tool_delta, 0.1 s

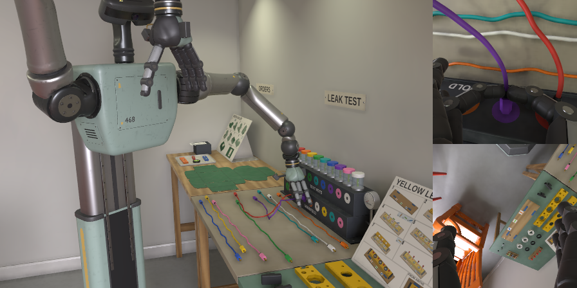R -98 42 876, 0 100 0, 67 0 75, 126, tips 0 -75 145, 23 74 147, 0 74 147, -23 74 147. L 327 584 1618, 11 98 -16, -18 17 97, 1, tips 0 12 128, 23 -78 145, 0 -7 130, -23 -84 143. Base. Camera 628, -1 20 98, 100 4 0

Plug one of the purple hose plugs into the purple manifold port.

R500500500500500500500 L499500499500500500499t500501499i500483491m500500497r500486490
